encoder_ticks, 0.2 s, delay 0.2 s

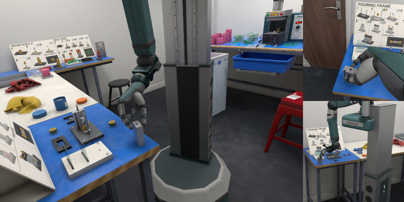R joints 0 95 95 -61 52, 541 36 869, 37 47 -80, 78 -63 -1, 14, tips 15 26 124, 16 67 125, 6 43 74. Torso joints 965. Base. Camera 969 345 1164, -80 -46 -39, -46 88 -10
2048,3128,3134,1359,2637,14,15,26,124,16,67,125,6,43,74,965,0,0,2048

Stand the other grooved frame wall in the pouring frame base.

2047,3110,3139,1398,2588,5,15,33,124,16,62,125,6,43,75,965,0,0,2048
